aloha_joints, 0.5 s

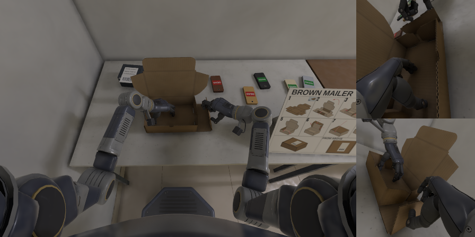R joints 15 9 3 83 63 -75 -70, 491 -136 64, 19 45 -87, 62 63 46, 30, tips 18 16 107, 16 77 108, 6 44 74, -10 40 66, -22 39 60. L joints 19 21 -33 78 39 -69 -49, 499 69 16, 1 -1 -100, -52 85 -1, 80, tips 15 2 124, 24 -94 126, 6 -92 125, -10 -41 64, -21 -39 58. Torso joints 617. Base. Head 0 59. Camera 98 -1 682, 51 0 -86, 0 -100 0
[0.328, 0.365, -0.574, 1.367, 0.675, -1.213, -0.854, 0.84, 0.015, 0.002, 0.124, 0.024, -0.094, 0.126, 0.006, -0.092, 0.125, -0.010, -0.041, 0.064, -0.021, -0.039, 0.058, 0.262, 0.163, 0.053, 1.452, 1.095, -1.316, -1.222, 0.31, 0.018, 0.016, 0.107, 0.016, 0.077, 0.108, 0.006, 0.044, 0.074, -0.010, 0.040, 0.066, -0.022, 0.039, 0.060, 0.617, 0.000, 0.000, 0.000, -0.001, 1.033]

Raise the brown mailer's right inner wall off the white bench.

[0.331, 0.353, -0.572, 1.342, 0.686, -1.193, -0.879, 0.82, 0.015, 0.000, 0.125, 0.024, -0.094, 0.126, 0.006, -0.094, 0.125, -0.010, -0.041, 0.063, -0.021, -0.039, 0.057, 0.265, 0.183, 0.043, 1.455, 1.044, -1.351, -1.224, 0.23, 0.017, 0.020, 0.106, 0.017, 0.072, 0.108, 0.006, 0.044, 0.074, -0.010, 0.040, 0.065, -0.021, 0.039, 0.059, 0.616, 0.000, 0.000, 0.000, 0.000, 1.033]
